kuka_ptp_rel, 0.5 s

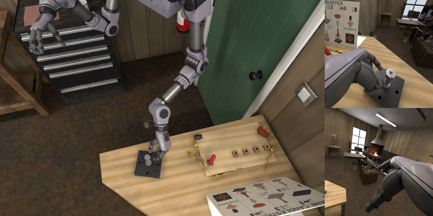R joints 16 5 135 38 -89 11, 503 -146 487, 22 52 -82, 88 26 40, 96, tips 15 -12 123, 26 105 124, 5 106 125, -16 106 122, -40 102 103. L joints -10 8 86 -33 -49 120, 444 402 119, 58 -12 -80, -6 -99 11, 16, tips 15 -25 124, 22 -68 125, 5 -43 74, -11 -40 66, -27 -38 59. Torso joints 710. Base. Camera 633 677 1100, -35 -38 -85, -72 70 -1

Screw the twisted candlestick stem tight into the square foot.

R: PTP_REL {A1 -0.11, A2 -0.10, A3 0.11, A4 -0.06, A5 -0.06, A6 -0.01}
L: PTP_REL {A1 14.84, A2 -2.02, A3 -0.06, A4 4.73, A5 -23.95, A6 -11.28}
L: GRIP(15.5)
